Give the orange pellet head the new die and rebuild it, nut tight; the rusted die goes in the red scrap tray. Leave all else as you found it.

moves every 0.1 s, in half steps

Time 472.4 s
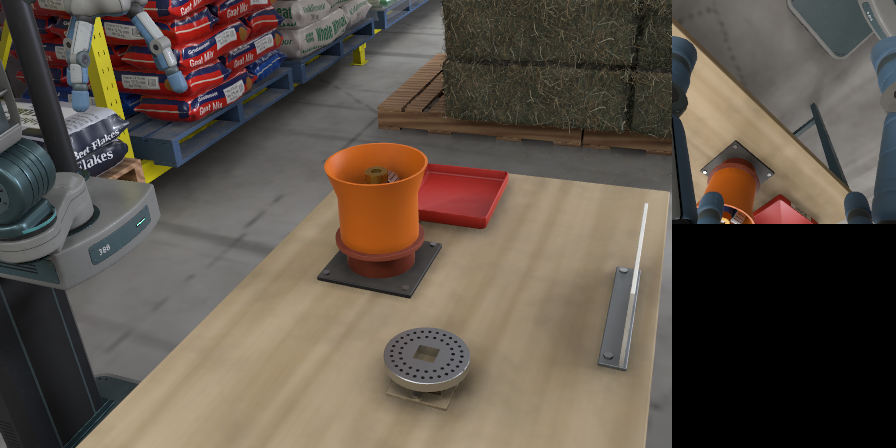C529 R422566487500600500538500592160t500407658i593500658m500593658r407500658e362539495

hold
B504500500
B514500500
B528500500
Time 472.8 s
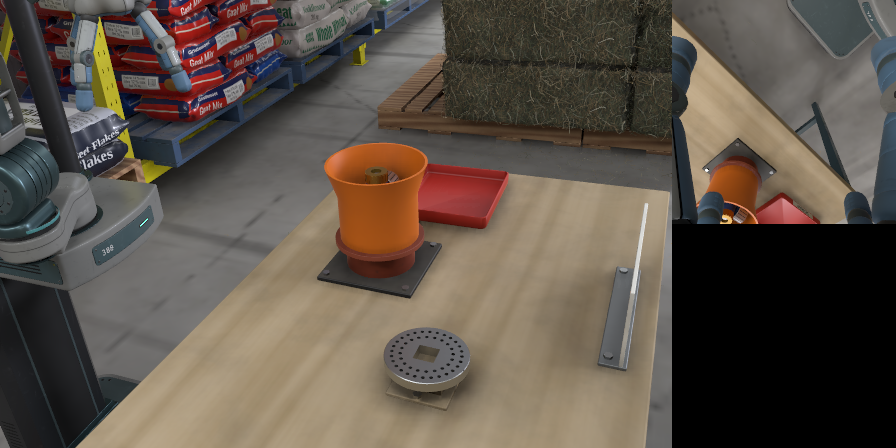C529 R425566486500600500538500592160t500407658i593500658m500593658r407500658e364539494

B540500500
B550500499
B557500499
B560500499
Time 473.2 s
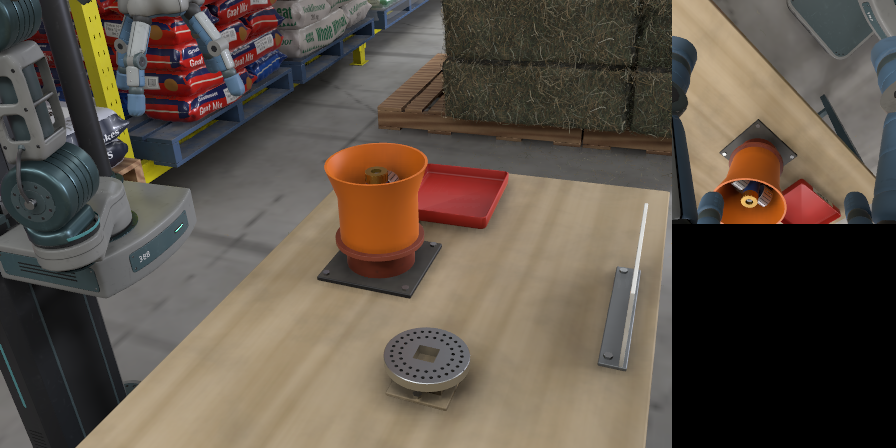C529 R447566476500600500538500592160t500407658i593500658m500593658r407500658e383539486

B560500500
B556500500
B549500500
B539500499
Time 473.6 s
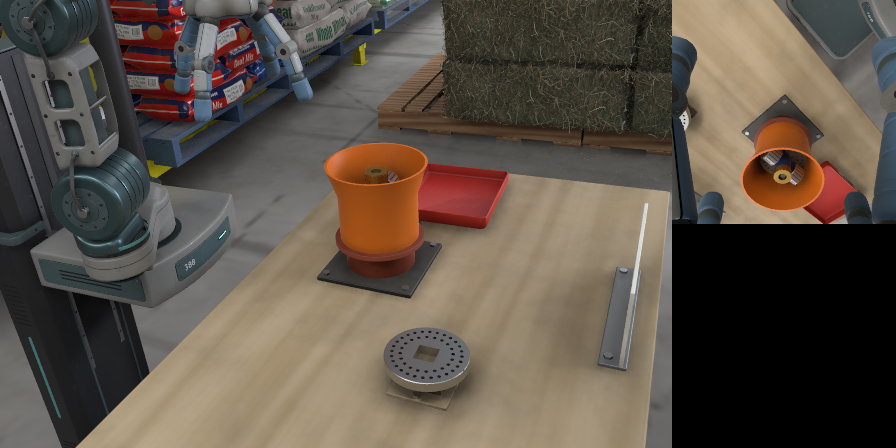C529 R469566467500600500538500592160t500407658i593500658m500593658r407500658e406539477

B527500500
B513500500
hold
hold
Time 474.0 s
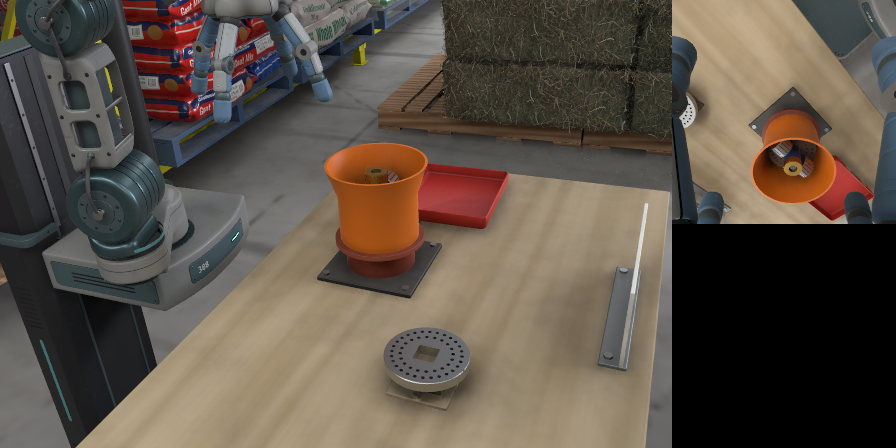C529 R473566465500600500539500592160t500407658i593500658m500593658r407500658e413539474

hold
hold
R517510508500522500500
R536522519500546500500
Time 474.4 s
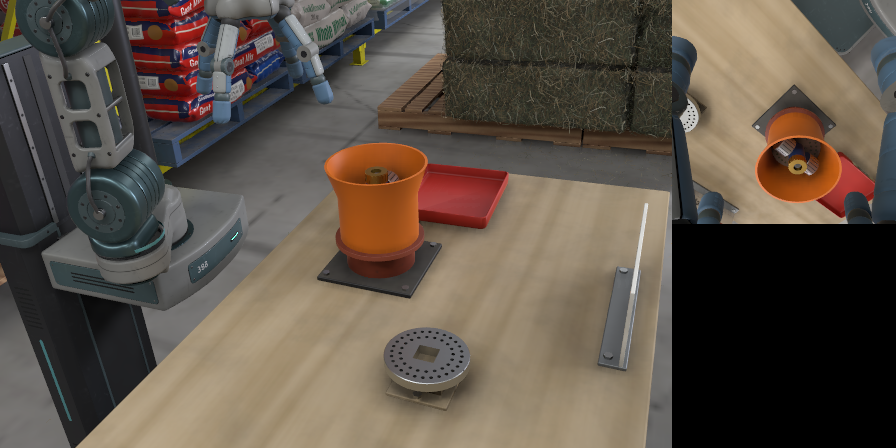C529 R475567467500600500548500588160t500407658i593500658m500593658r407500658e413539474

R556536530500560500500
R566544536500564500500
R571548538500566500500
R573548539502568498500
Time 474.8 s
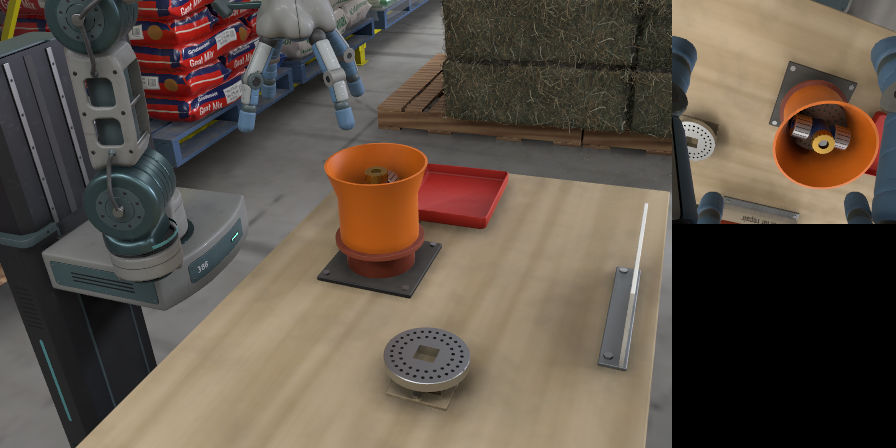C529 R489577474499600500583501556160t500407658i593500658m500593658r407500658e422539475

R575548539500568498500
R573546539500568498500
R573546539500568498500
R570546536500568498500
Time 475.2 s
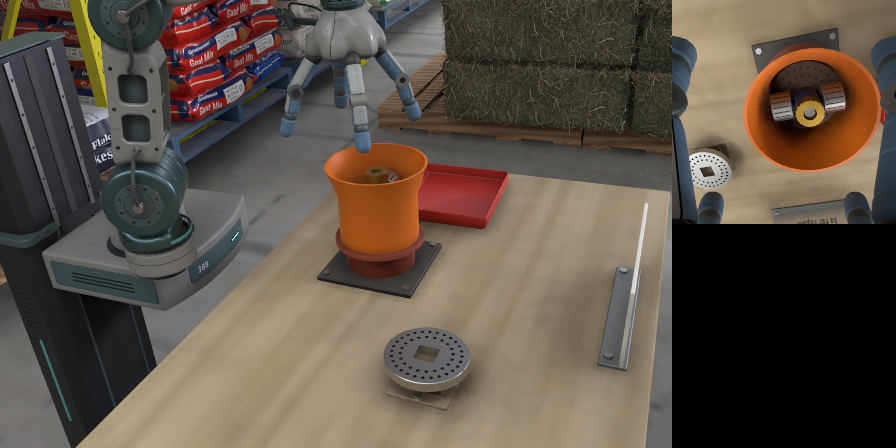C529 R504587483500600500600500509160t500407658i593500658m500593658r407500658e434540478

R556538530500562498500
R541526522502552498500
R520514513502530498500
R507504505500510500500
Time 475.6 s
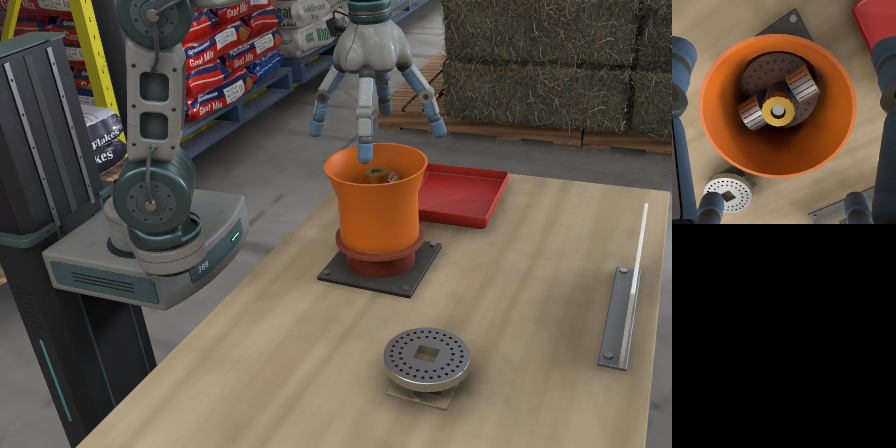C529 R512592487500600500598500478160t500407658i593500658m500593658r407500658e441541480

hold
hold
hold
R497520495
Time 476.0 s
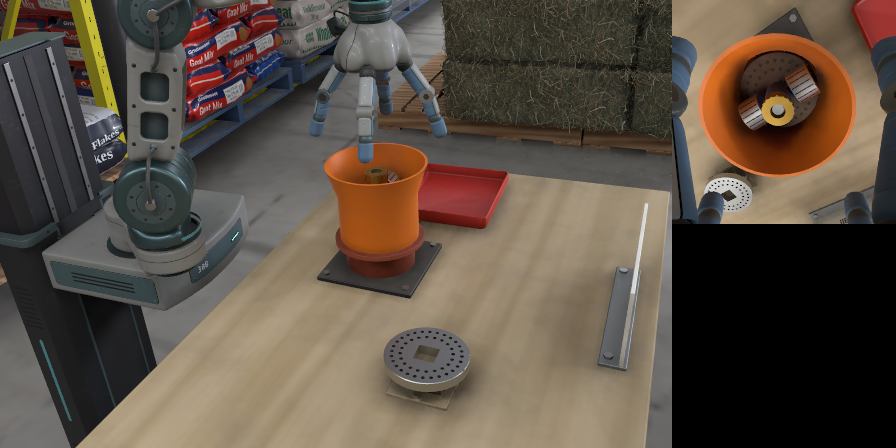C529 R512592487500600500598500478160t500407658i593500658m500593658r407500658e442541480

R495542491
R493554491
R494554497
R498546500
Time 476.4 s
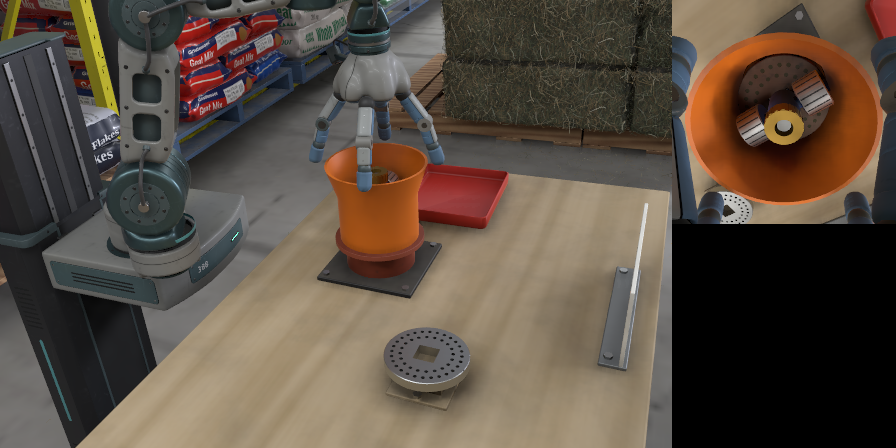C529 R511603486500600500598500478160t500407658i593500658m500593658r407500658e439541479

R500532500
R500516498
R498506500
hold
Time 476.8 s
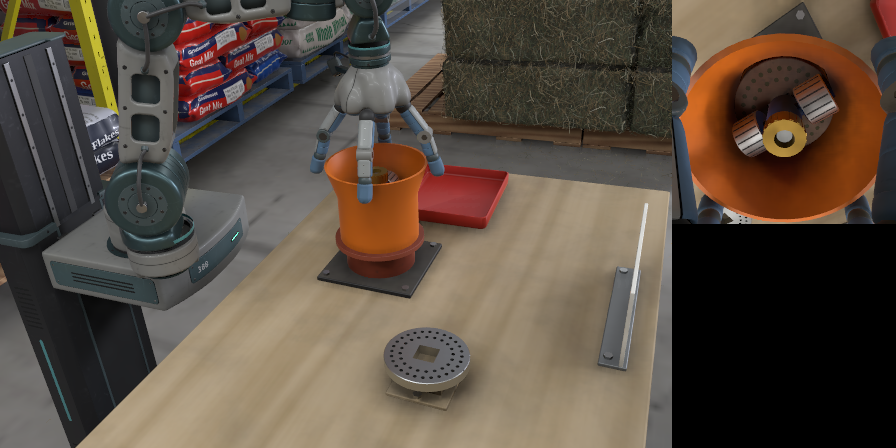C529 R511607485500600500598500478160t500407658i593500658m500593658r407500658e439541479

hold
Rt500505500i495500500m500495500r505500500
hold
Rt500505500
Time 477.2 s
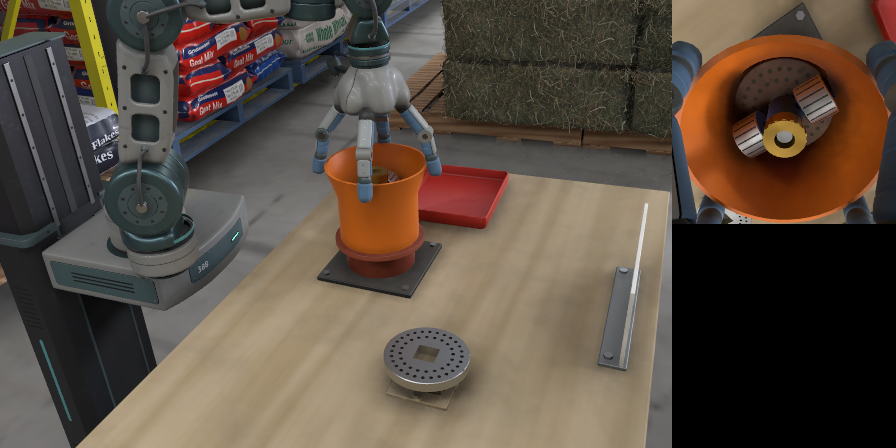C529 R511606486500600500598500478158t500412658i589500658m500589658r411500658e439541479

Rt500504500i496500500m500496500r504500500
Rt500505500i495500500m500501500r504500500
Rt500501500i499500500m500498500r501500500
Rt500513503i480500505m500478505r520500505
Rt500527505i458500505m500455505r542500505
R500496498t500537503i442500500m500442500r557500500
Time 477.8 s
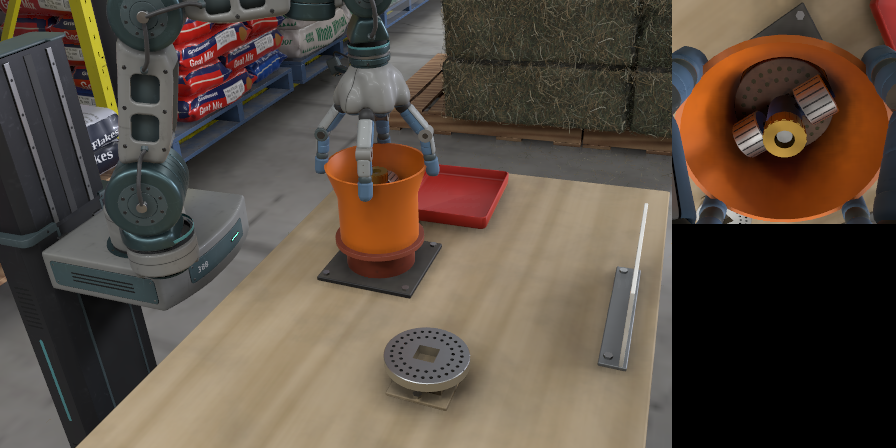C529 R511606486500600500598500478151t500416658i585500658m500586658r415500658e439541479

R502486500i443500500
R502472500m500443500r556500500
R500452500
R498432500
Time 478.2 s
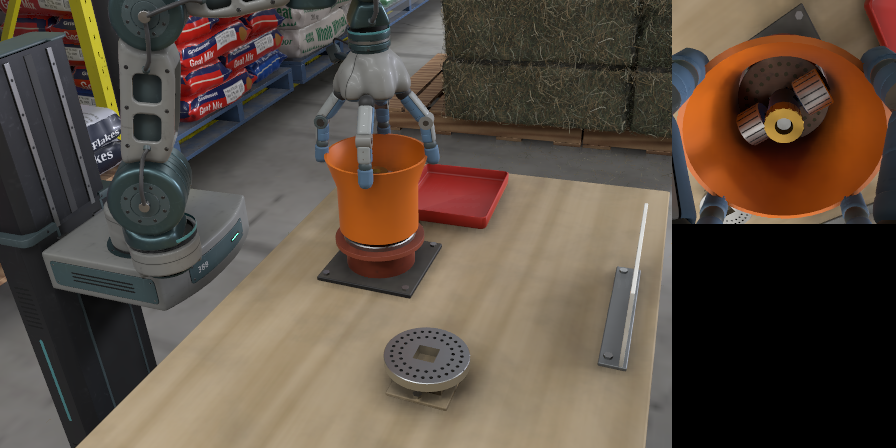C529 R511600485500600500598500478149t500417658i585500658m500585658r416500659e439541479

R500410500
R500396502
R500394502500502500500
R498402498500504500500
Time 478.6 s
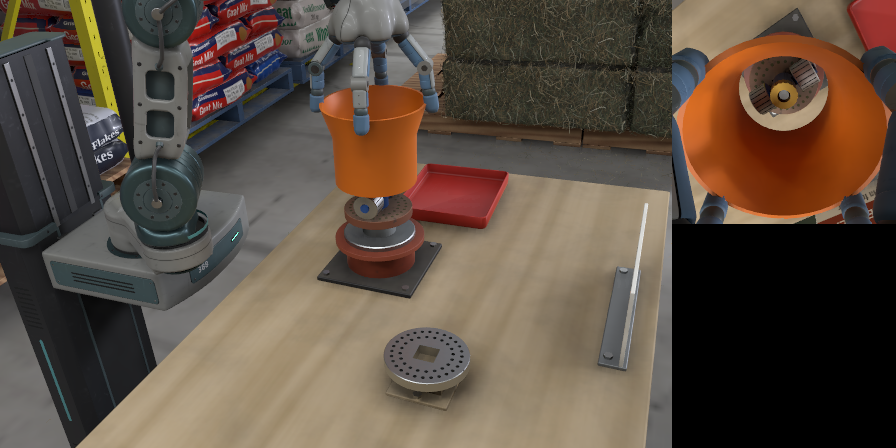C529 R511579485500600500597500477149t500417658i585500658m500585658r416500659e443541481

R492428487500510500500
R482458473498516500500
R463488450498520500500
R449510430500522500500
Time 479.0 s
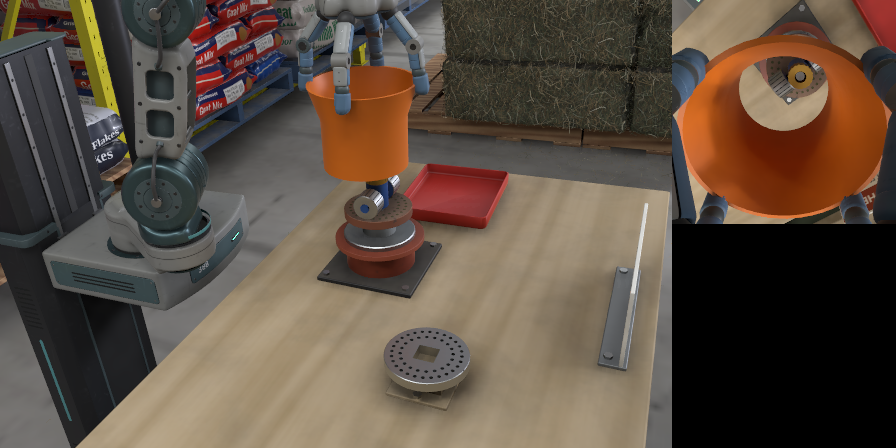C529 R506572478500600500594500466149t500417658i585500658m500585658r416500659e444541481

R443524419500522500500
R441530417500522500500
R443534419500522500500
R443540419500522500500
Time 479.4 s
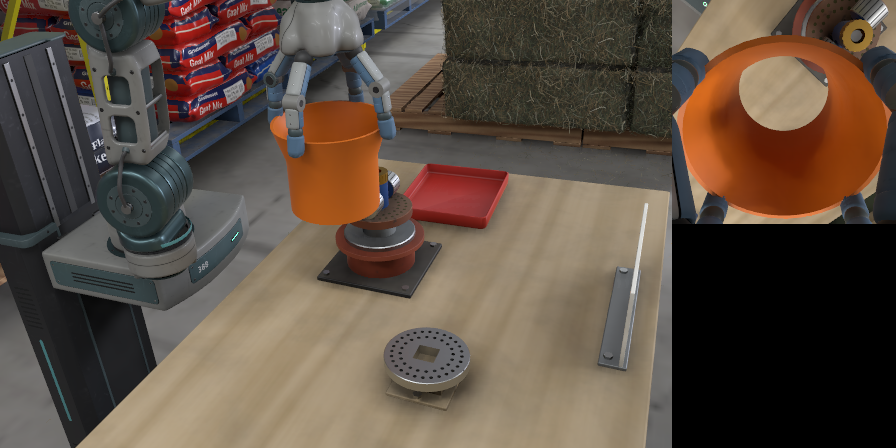C529 R494580460500600501587500451149t500417658i585500658m500585658r416500659e429540476

R446552426498522500500
R451562432498522500500
R460574444500522500500
R467584451500522500500
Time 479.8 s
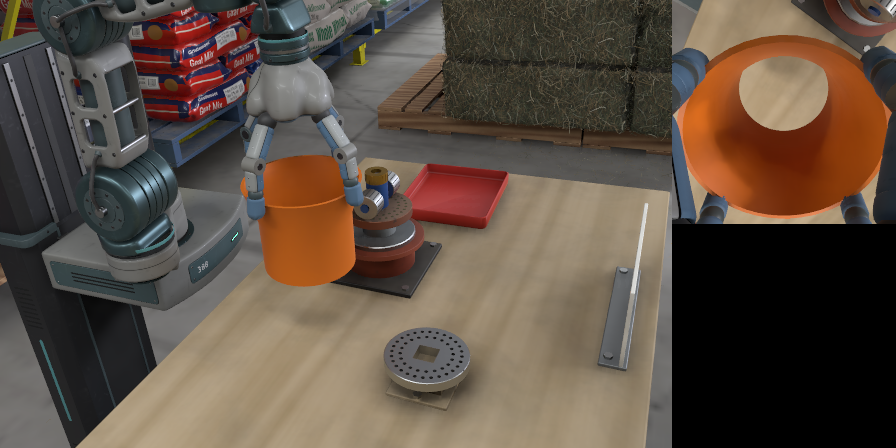C529 R484595446500600500578500438149t500417658i585500658m500585658r416500659e419539474

R473592464500522500500
R480594473500522500500
R488586484500520500500
R495574493500520500500e502502486
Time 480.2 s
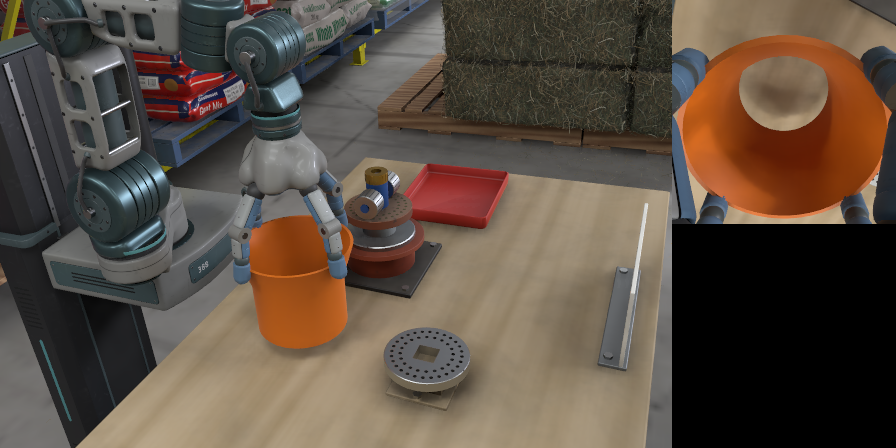C529 R481615441500600500567500426149t500417658i585500658m500585658r416500659e416539473

R496552497500518500500
R496530499500514500500
R500510500500508500500
hold
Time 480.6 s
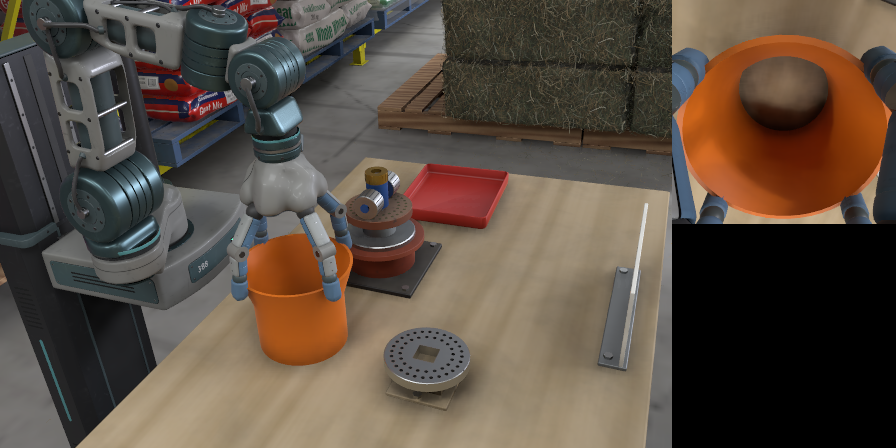C529 R480620441501600499561499420149t500417658i585500658m500585658r416500659e417539472

hold
R500508500t500518503i471500504m500471504r528500504
Rt500499500i499500500m500499500r499500500
R500506500t500498500i502500500m500502500r498500500
Rt500496500i504500500m500504500r496500500
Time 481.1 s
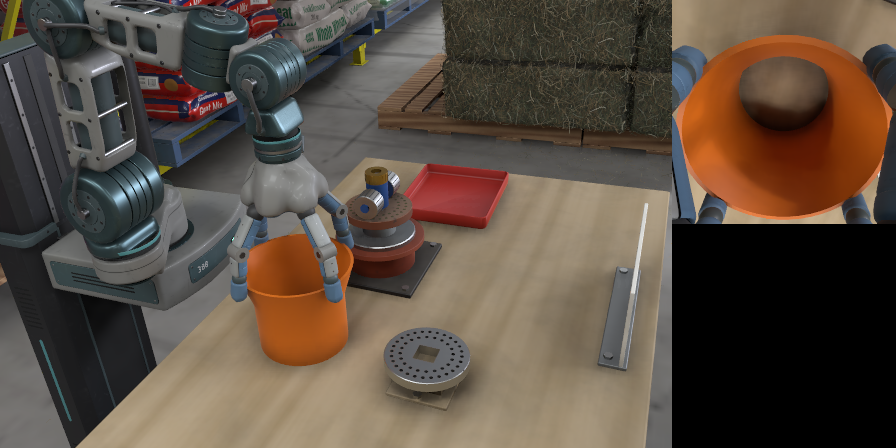C529 R480620441500600500561499420154t500414658i587500658m500588657r413500658e417540472

Rt500493501i505500501m500504501r495500501
R500502500t500492500i505500500m500504500r495500500
Rt500496500
hold
Rt500501500
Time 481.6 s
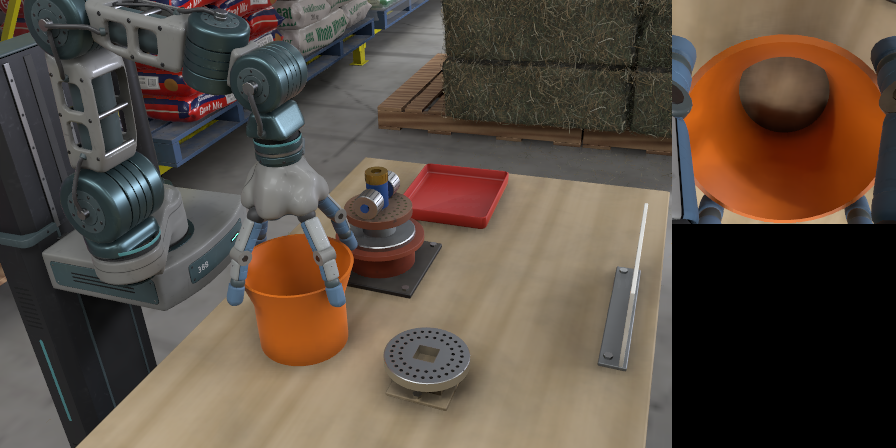C529 R480621441500600500561500420160t500406658i593500658m500593658r407500658e417540472

hold
R500490500
R500474500
R502464500
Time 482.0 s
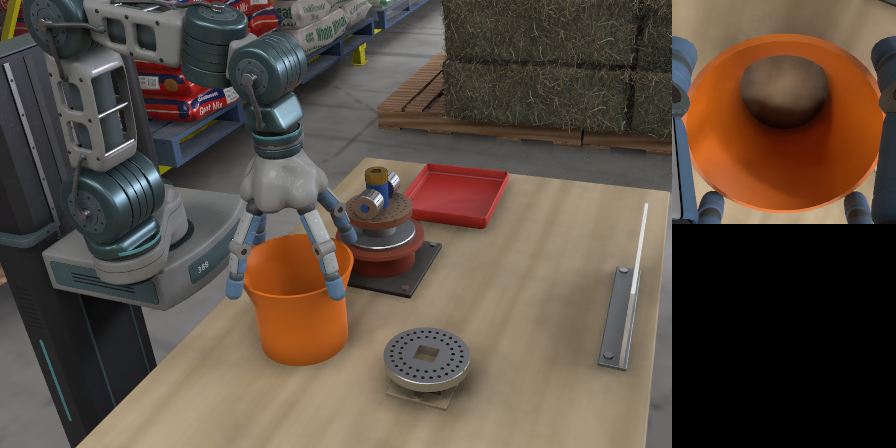C529 R480618441500600500561500421160t500407658i593500658m500593658r407500658e417540472

R502462502
R502470500
hold
hold
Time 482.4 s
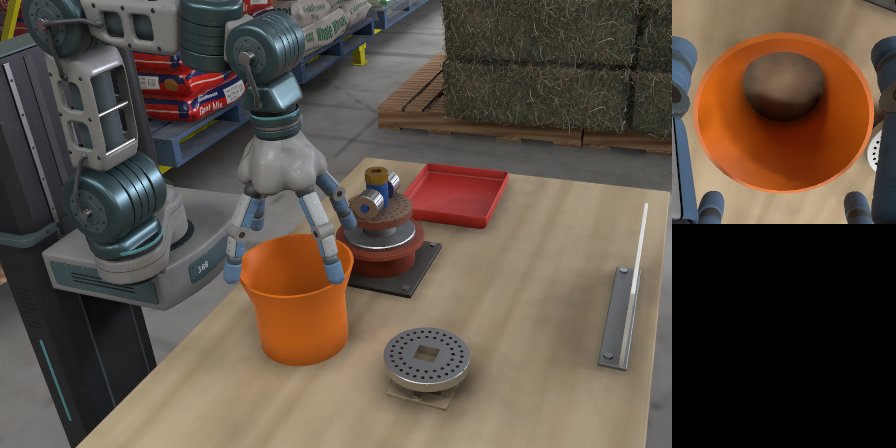C529 R481613441500600500561500420160t500407658i593500658m500593658r407500658e416539472

hold
R500500502
R502496502500504500500t500506500i494500500m500495500r505500500
R508484511500526500500t500512500i488500500m500489500r511500500
R517470525500552500500m500489499r510500499
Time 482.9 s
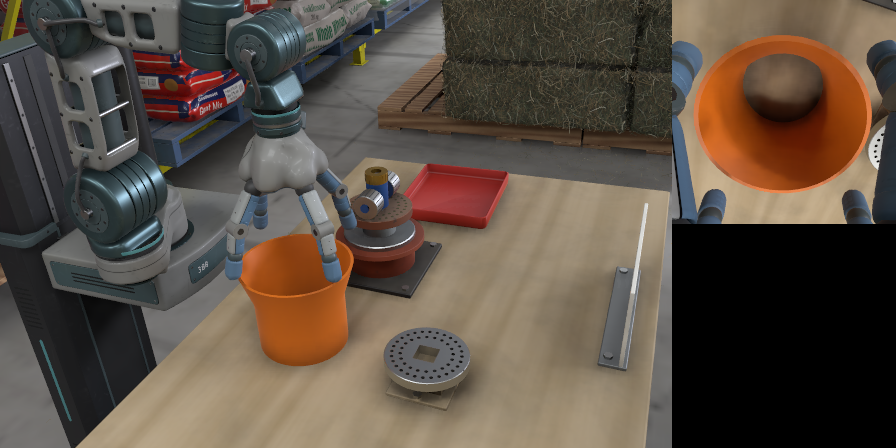C529 R481611442500600500554500416155t500414658i587500658m500588658r412500659e417539473

R532464547500572500500t500510499i490500499m500490499r509500499
R547464567500582500500t500510499i490500499m500489499r510500499
R557466581500586500500t500511500i489500500m500488500r511500500
R559466583500588500500t500512500i488500500m500487500r511500500
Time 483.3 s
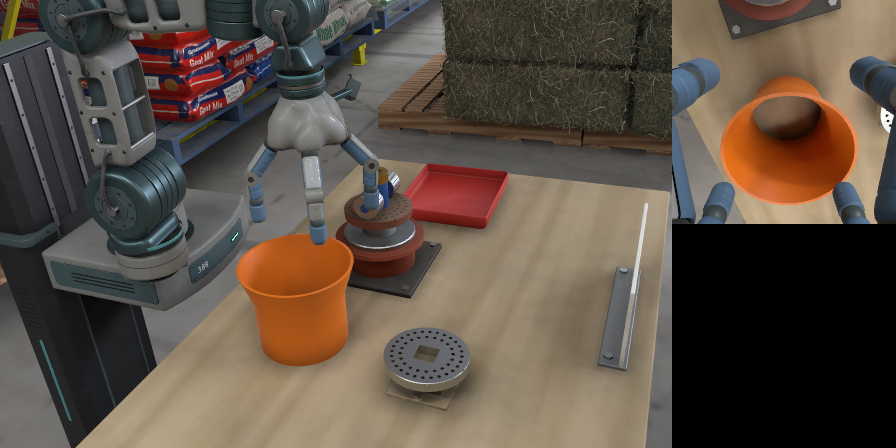C529 R490604455500600500500500400127t500427657i574500657m500574657r425500658e421539477

R557464583502588500500t500512500i488500500m500487500r512500500
R555466581502584500500t500511500i488500500m500487500r511500500
R552470574500576500500t500512500i488500500m500488500r511500500e546500515
R545474567500570500500t500512500i488500500m500488500r512500500e544500516
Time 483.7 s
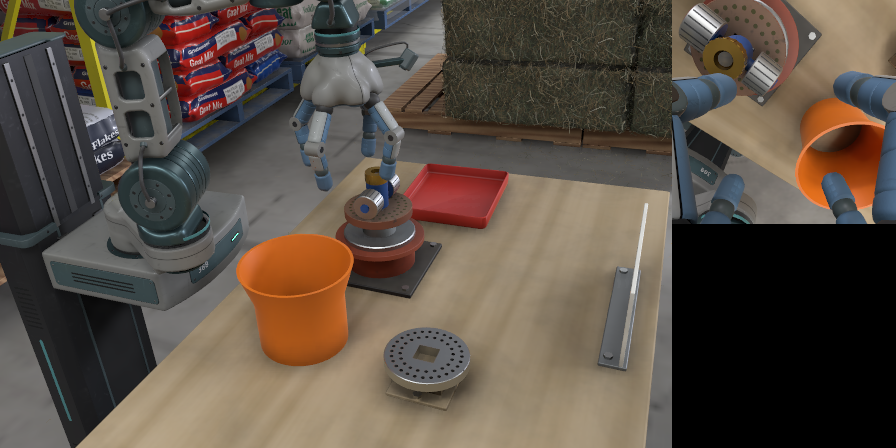C529 R502597472500600500443500418097t500442658i560500658m500559657r438500658e431539481

R537480556502560500500t500512500i488500500m500488500r512500500e536500519
R525492536500546500500t500512500i488500500m500488500r512500500e522500515
R517502523500534500500t500512500i488500500m500488500r512500500e515500510
R510506516500530500500t500512500i488500500m500488500r512500500e515500506
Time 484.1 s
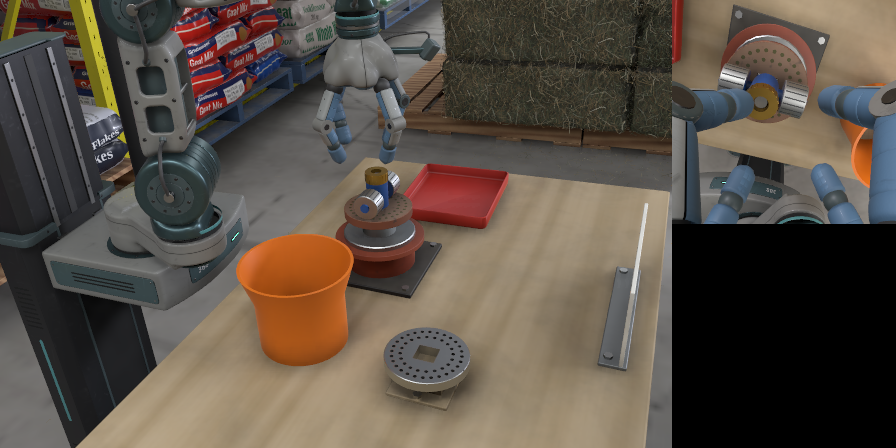C529 R507595480500600500417500444067t500458658i546500658m500545657r452500658e436539484

R512506518500530500500t500505500i487500500m500488500r513500500e518500499
R512508516500530500500t500506500i494500500m500495500r511500500e519504482
R511514508500528500500i494500500m500495500r506500500e520512473
R507524507500526500500t500504499i495500499m500495499r505500499e517524478
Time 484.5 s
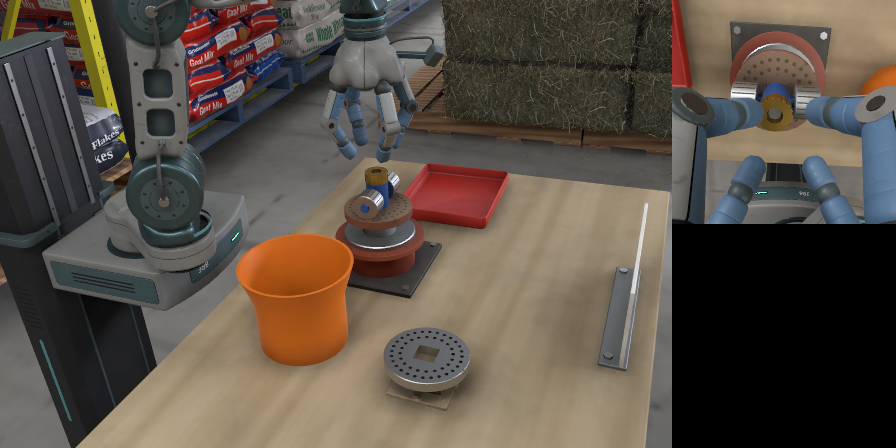C529 R510597483499600500407499463049t500466658i535500658m500535657r465500658e441540481

R503530510500524498500t500511496i482500494m500483494r516500494e513530492
R502532512500524498500t500501500i499500500m500499500r501500500
R503532508500522500500t500497501
R503534505500514500500
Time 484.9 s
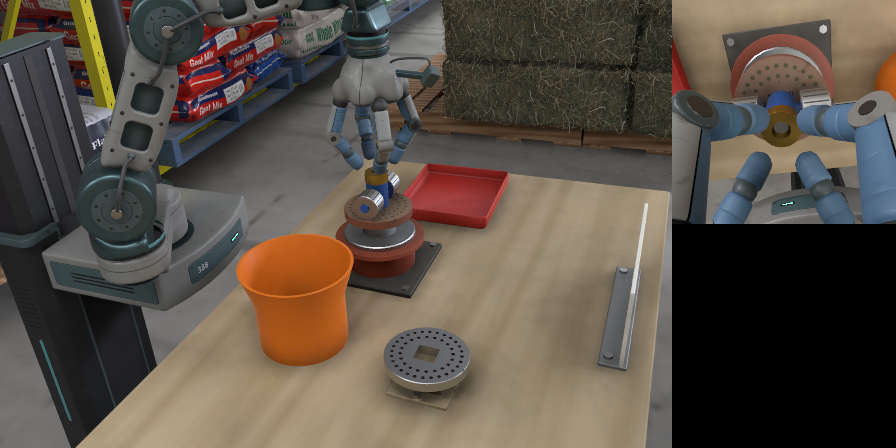C529 R511604485500600500402500481040t500470657i529500656m500529656r471500657e443547482

R502534502
R500524502
hold
hold
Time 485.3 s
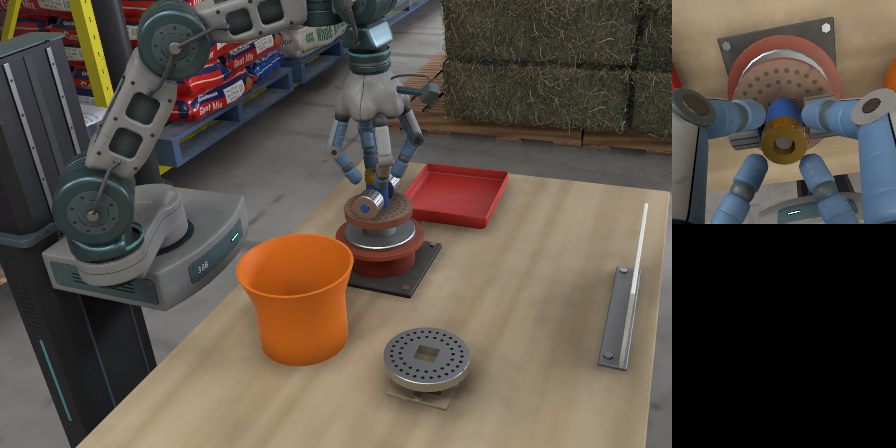C529 R511609486500600500402500483045t500468657i532500657m500532657r468500658e444552483

hold
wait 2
Rt500504500i495500500m500496500r505500500
R498500500500498500500
Rt500505500i495500500m500496500r505500500
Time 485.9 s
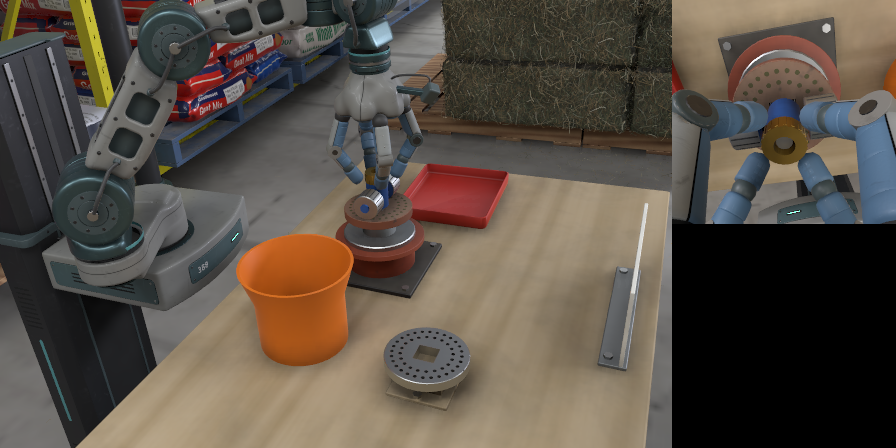C529 R511609486500600500402500482040t500470657i529500658m500529657r471500658e444552483

R500500500500498500500t500504500i495500500m500496500r505500500
R502500500500498500500t500504500i495500500m500496500r505500500
R500500500500498500500t500505500i495500500m500496500r505500500
R500500500500496500500t500505500i500500499m500496500r501500500
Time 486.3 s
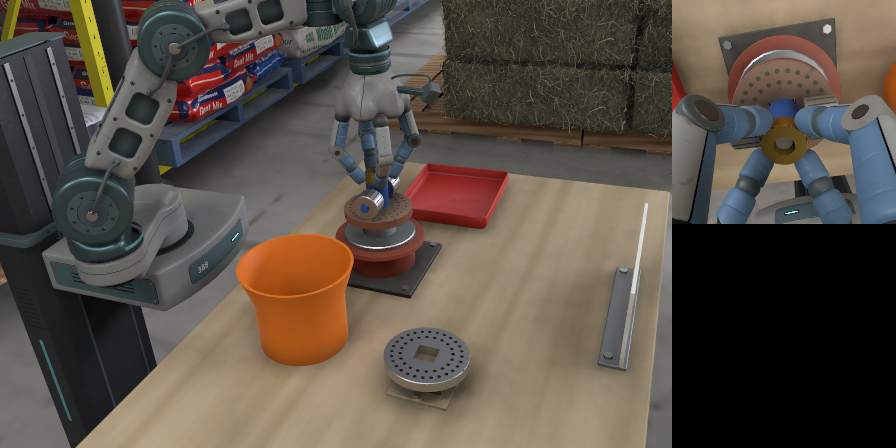C529 R511609486500600500402500481031t500475658i525500658m500525657r475500658e444552483

R500500500500490500500t500505498i491500496m500492497r509500496
R500500500500452500500t500516492i473500486m500476487r526500486
R500500500500412500500t500525484i460500474m500462474r540500473
R500498500500388500500t500527483i458500470m500459471r542500470
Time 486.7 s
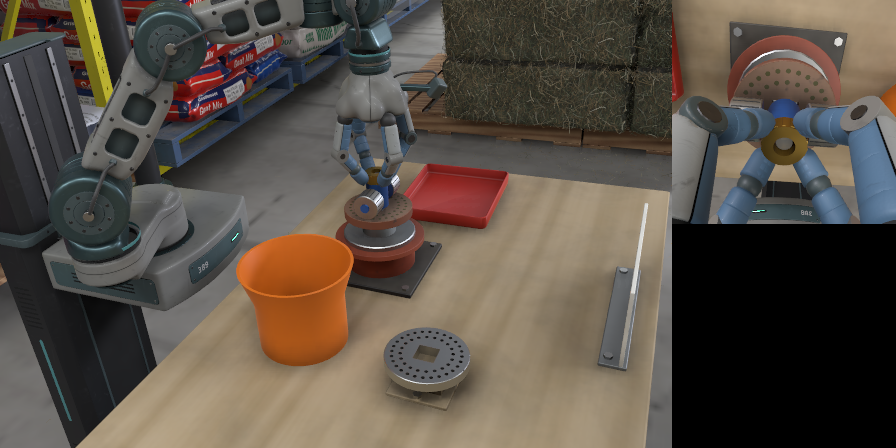C529 R511609486500600500414500449026t500478657i523500657m500523657r477500657e442552482

R500498500500380500500
R500496500502378500500
R500496500502378500500
R500496498500380500500
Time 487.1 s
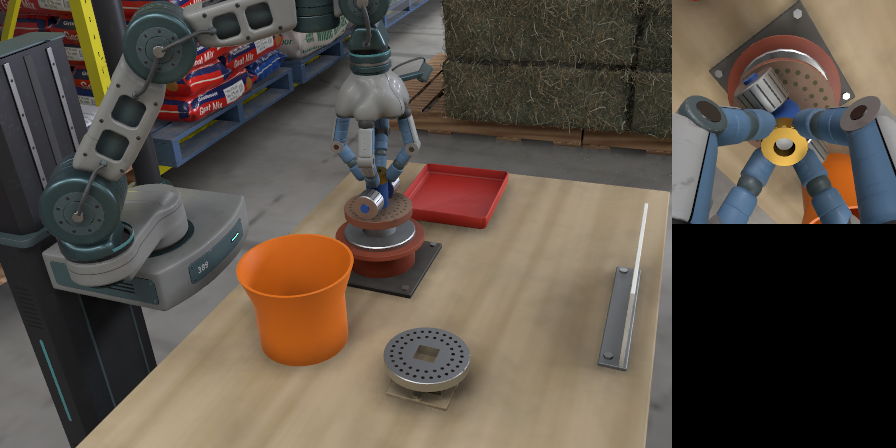C529 R511609486500600500485500401026t500478656i523500657m500523656r478500657e440552480

R500496500500382500500
R500496500500382500500
R500496500500380500500
R500498500500380500500
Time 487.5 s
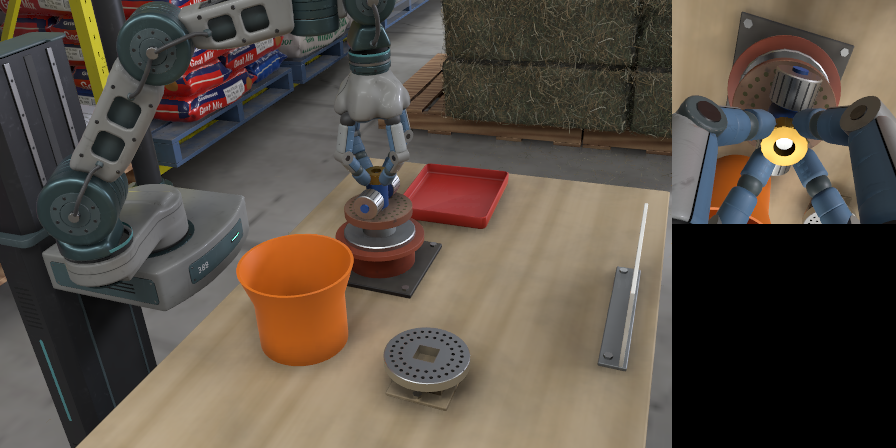C529 R511609486500600500567500425026t500478656i523500657m500523656r478500657e440553477

R500498500500378500500
R500498500500378500500
R500498500500378500500e521492481
R500498500502378500500
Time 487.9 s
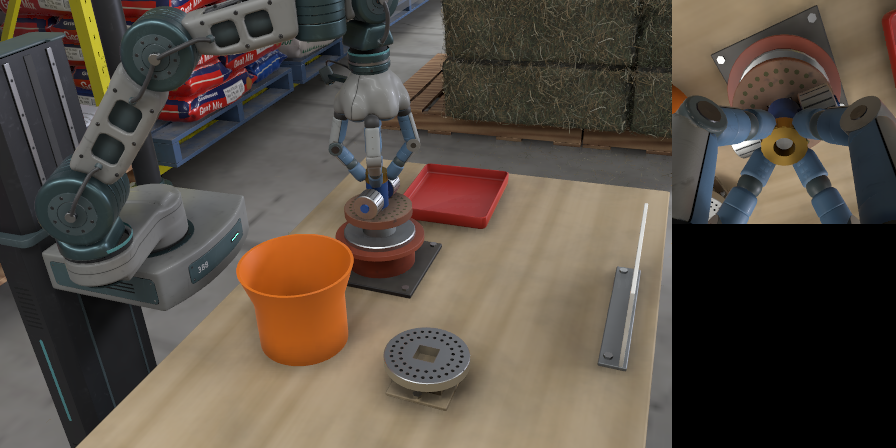C529 R511609485500600499600500505026t500478656i523500657m500523656r478500657e443553474

R500498500502378500500
R500498502500378500500
R500498502498378502500
R500498502500378502500
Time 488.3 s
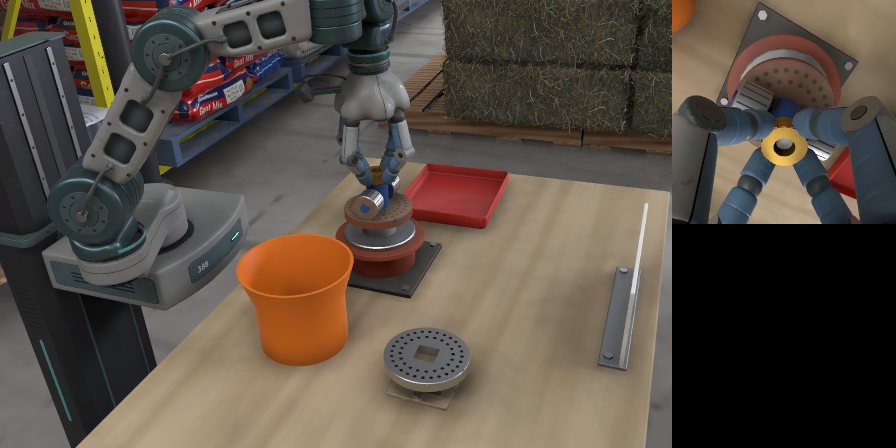C529 R511609485500600500558500582026t500478656i523500657m500523656r478500657e448553472

R500498502500378502500
R500498502500378500500e510496499
R500498502500378500500e498498502
R500498502500380500500e498498502
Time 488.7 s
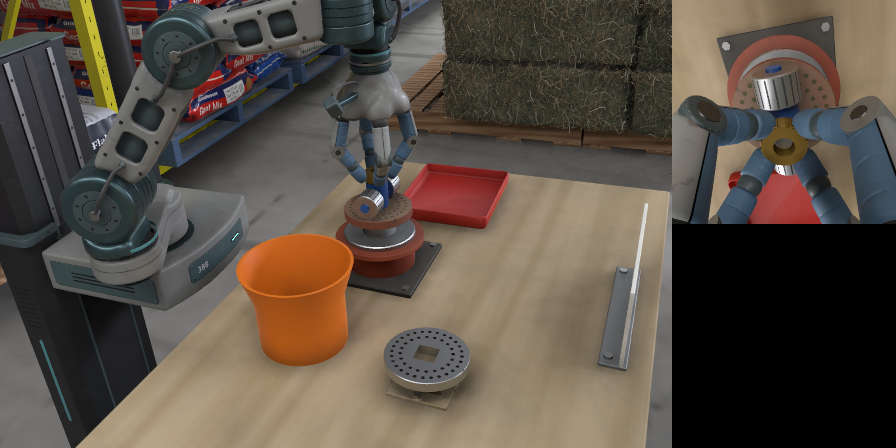C529 R511609485500600500472499596026t500478656i523500657m500523656r478500657e450552471

R500498502498378500500e502500502
R500498502500378498500e500498500
R500498502500378498500e498500500
R498498502500378500500e496498501
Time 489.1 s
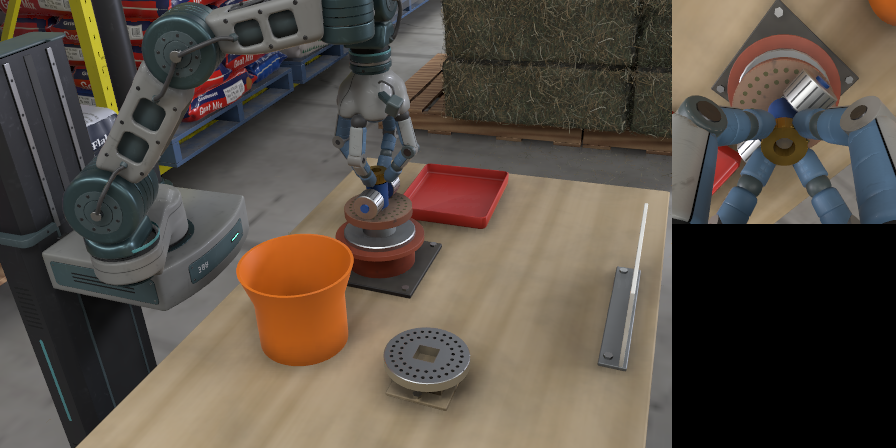C529 R511609485500600500408500539026t500478656i523500657m500523656r478500657e451552471

R498498502500382500500e496498501
R500498500500422500500
R498498500500470498500
hold
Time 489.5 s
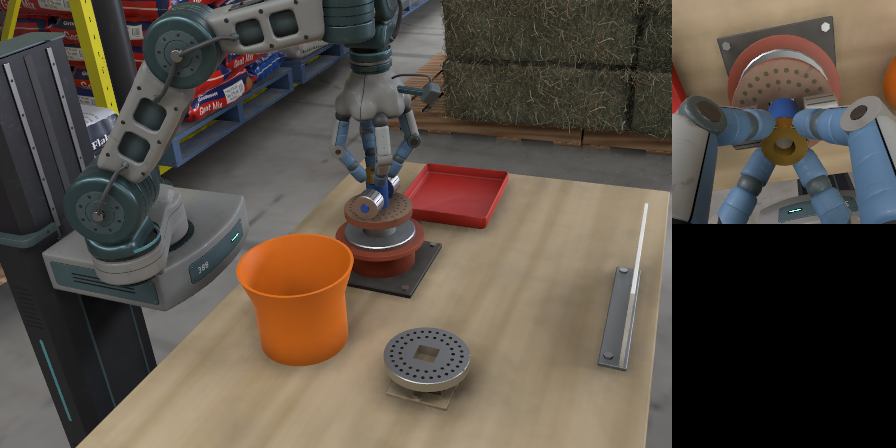C529 R511609486500600500401500483026t500478656i523500657m500523656r478500657e451552472

R500498500500500500500
R500498500500500500500
Rt500521488i466500478m500466478r534500478
Rt500508496i486500493m500486493r514500493
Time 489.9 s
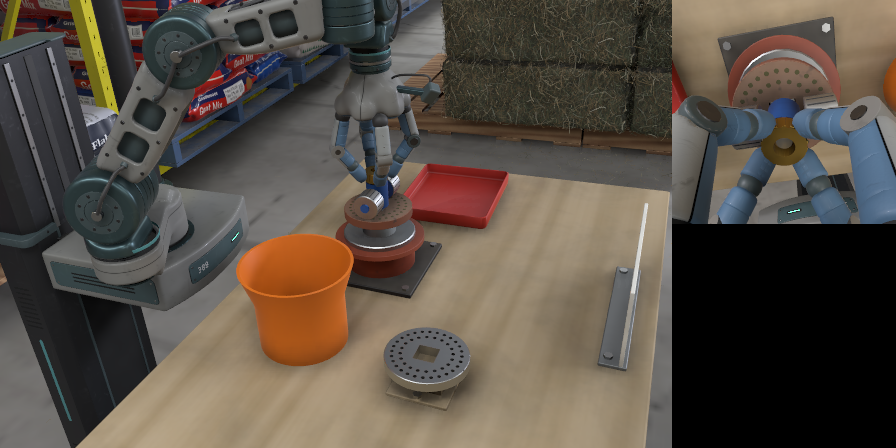C529 R511609486500600500402500483026t500478656i523500657m500523656r478500657e451552472

R500498500500502500500t500499500i501500500m500501500r499500500
R500498500500504500500t500497500i503500500m500503500r497500500
R500498500500508500500t500496500i504500500m500504500r496500500
R500500500500544500500t500494500i506500500m500506500r493500500
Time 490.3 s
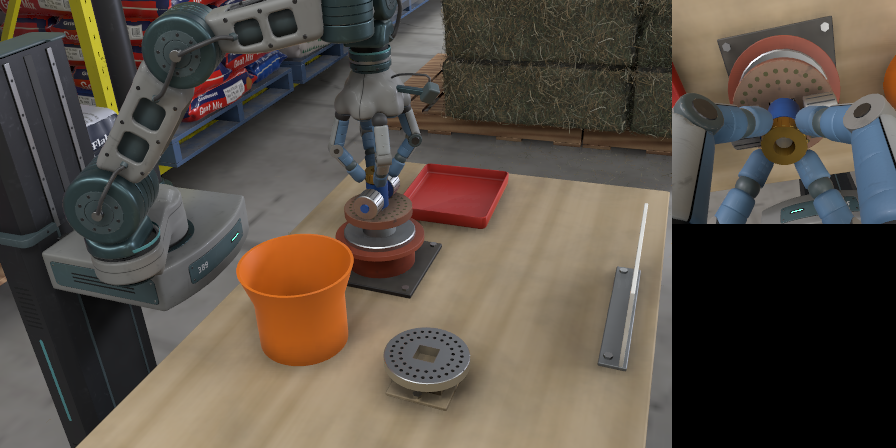C529 R511608485500600500401500486033t500474656i526500657m500526657r474500657e451552472

R500500500500588500500t500495501
R498500500500614500500r496500500
R498498500500622500500
R500500500500622500500t500499500
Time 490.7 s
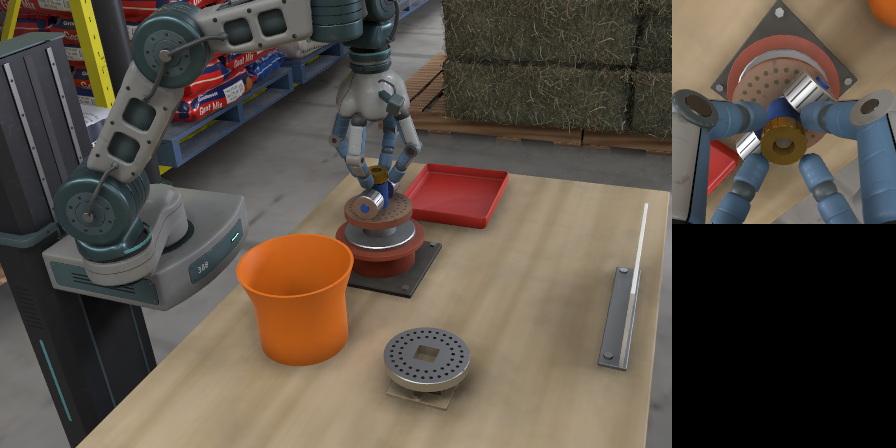C529 R511608485499600500418499557043t500469657i531500657m500531657r469500657e446552472

R500500500500622500500
R500500500500622500500
R500498500498620500500
R500498500498620500500
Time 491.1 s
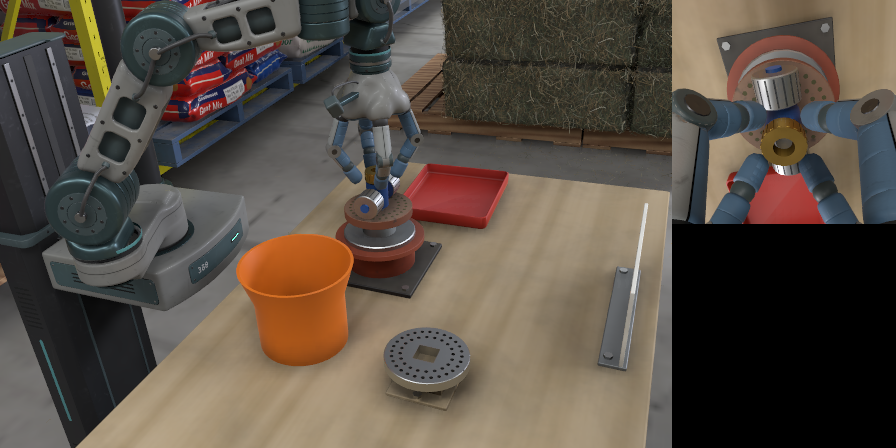C529 R511608485499600500493500600043t500469657i531500657m500531657r468500657e442552474

R500498502500622498500
R500498500500622498500
R500500500500620500500
R500500500500618500500e497508522
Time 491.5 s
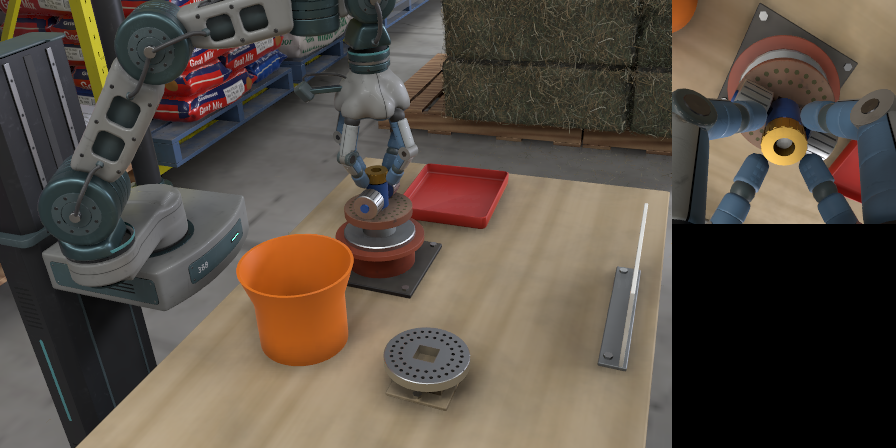C529 R511609486500600500574500568043t500469657i531500657m500531657r468500657e440551477

R502498500500618500500
R498498500500618500500
R500502498500620500500
R500502500500620500500
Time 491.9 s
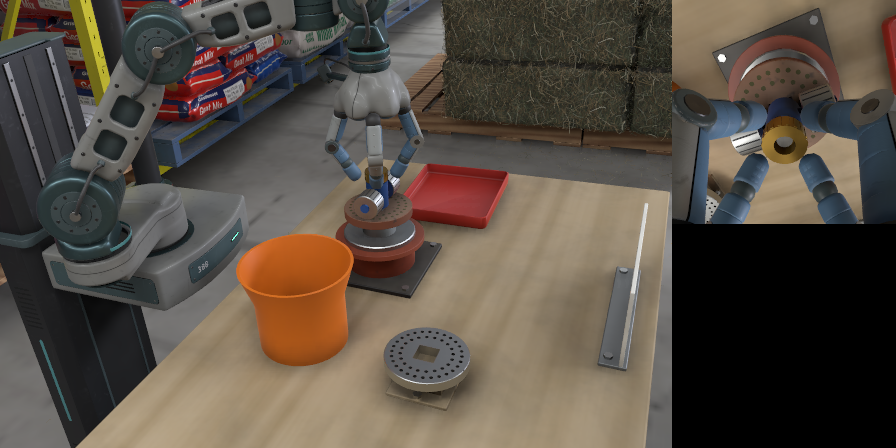C529 R511608485500600500599500487043t500469657i531500657m500531657r468500657e440553480

R500502502500622500500
R500502500500622500500
R500502498500622502500
R500500500500620502500
